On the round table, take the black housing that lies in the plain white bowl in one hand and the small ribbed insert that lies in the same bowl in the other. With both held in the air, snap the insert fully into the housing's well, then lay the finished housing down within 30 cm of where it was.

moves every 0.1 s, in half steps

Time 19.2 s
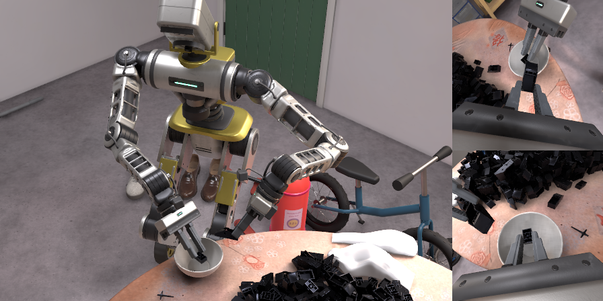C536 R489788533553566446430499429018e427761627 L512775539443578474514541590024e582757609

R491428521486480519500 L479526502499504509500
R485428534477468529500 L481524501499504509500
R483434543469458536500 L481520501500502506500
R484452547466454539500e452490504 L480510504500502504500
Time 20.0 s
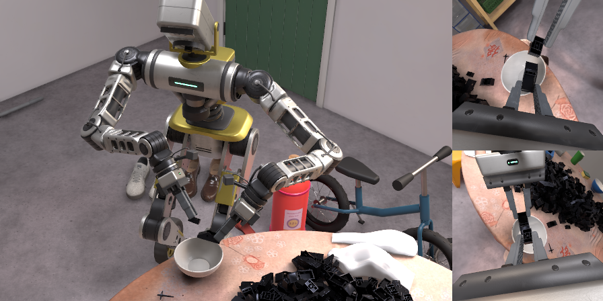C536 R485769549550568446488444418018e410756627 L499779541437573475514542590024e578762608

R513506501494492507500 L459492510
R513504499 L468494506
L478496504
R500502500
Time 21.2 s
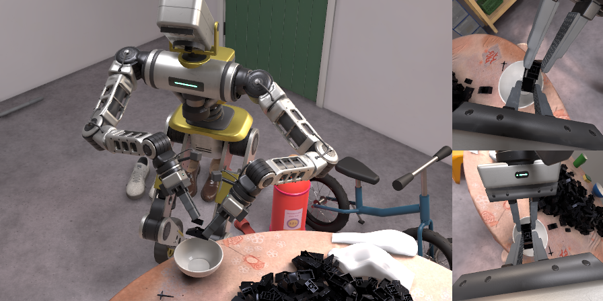C536 R487770549549569447491443418018e412755626 L493778543437573475514542590024e575763605

R515506494
R519508493498498501500
R517508493
R513508495501498502500
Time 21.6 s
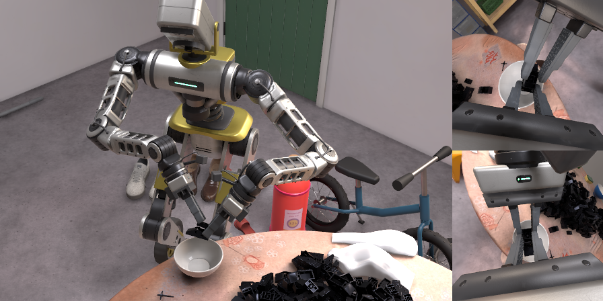C536 R491771547549569447492443418018e415755626 L493778543437573475514542590024e575763605

R505508496501500502500
R500508496
R497506497
R497506499
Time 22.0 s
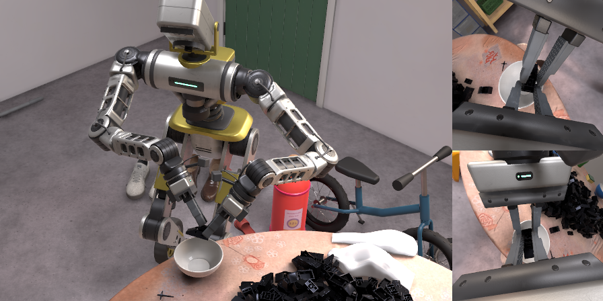C536 R491773546549570447493443418018e416755625 L493778543437573475514542590024e575763605

R499504503
R501504502502500499500
R500502500509500496500
R499502498515500494500
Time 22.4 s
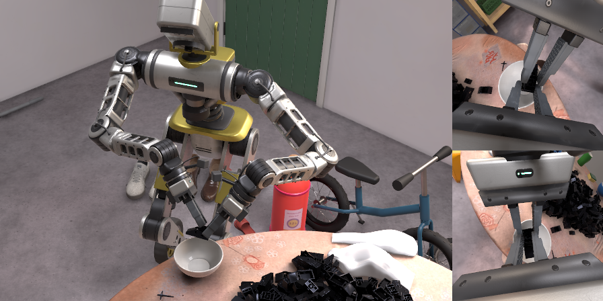C536 R491774546550570449492446417018e417755625 L493779543437573475514542590024e575763605

R501504497514500492500
R504504494511498489500
R502502495509498490500
R499500496508498493500
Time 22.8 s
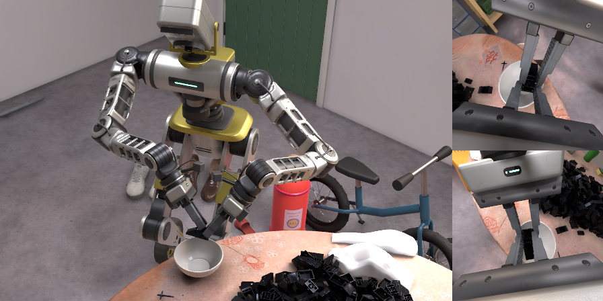C536 R491774545555571456489454412018e419754625 L493778543437573475514542590024e575763605

hold
hold
hold
R500500500500500500510
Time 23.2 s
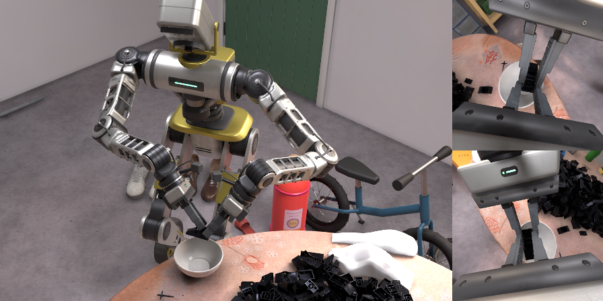C536 R491774545556571458489456411018e419754625 L493778543437573475514542590024e575763605

R500500500500500500506
hold
hold
R500498500499500498500
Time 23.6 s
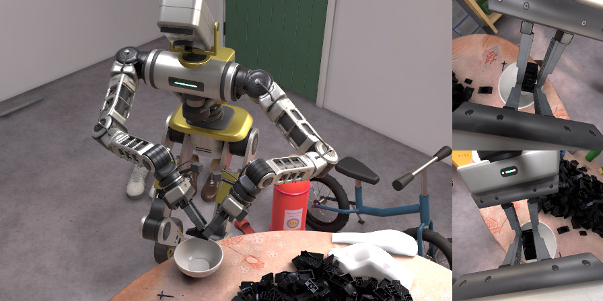C536 R491774545556571458489456411024e419754625 L493778543437573475514542590024e575763605

R498496501500502494500
R498496501500502494476
R500498500499500498500
hold
hold
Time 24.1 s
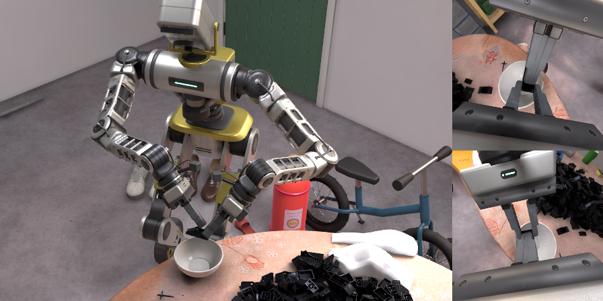C536 R491774545558569457487456411000e418755625 L493778543437573475514542590024e575763605

R504502499499500498500
R514504497499498496500
R516506496500498496500
R510508494
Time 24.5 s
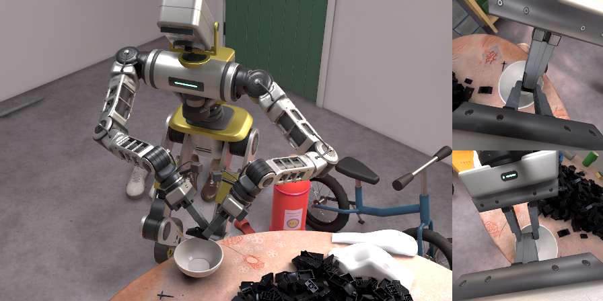C536 R493774545560568458487456411000e420755625 L493778543437573475514542590024e575763605

R504506494
R500504494
R498504494
R497506493
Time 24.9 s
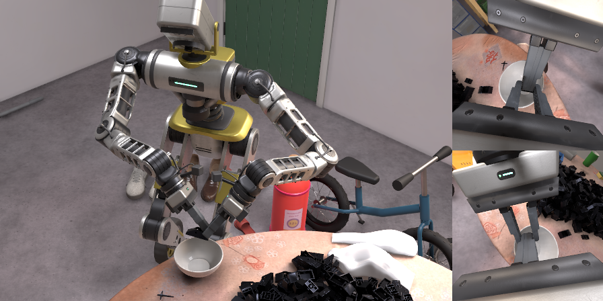C536 R494775544561568458487456411000e421755625 L493779543437573475514542590024e575763605

R495508493 L499498503
R496506495
hold
hold
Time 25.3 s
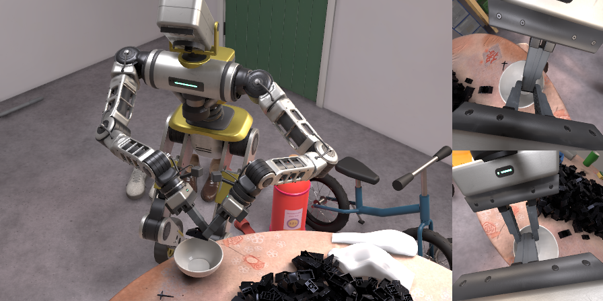C536 R494776543561568458487456411000e422755625 L493779543437573475513542590024e574763605

R493508494 L500494504501502502500
R491512493501502504500 L501490504499502503500
R486518491502504506500 L502486506499502503500
R483524490500506506500 L501480508
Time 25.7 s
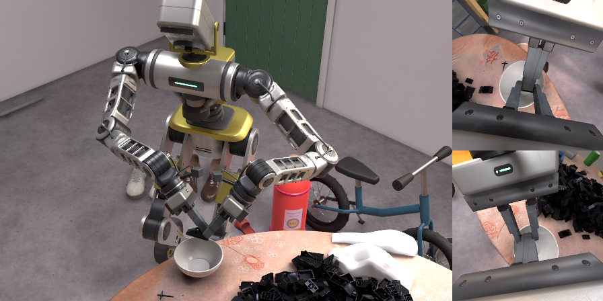C536 R494776543561568459488457411000e422755625 L493778543437573474513543589024e575763606

R477530485500506506500 L501474508498504505500
R474536482503508507500 L501468508
R470544479504508509500 L502462510498504507500
R468550478504508511500 L501458513497506510500
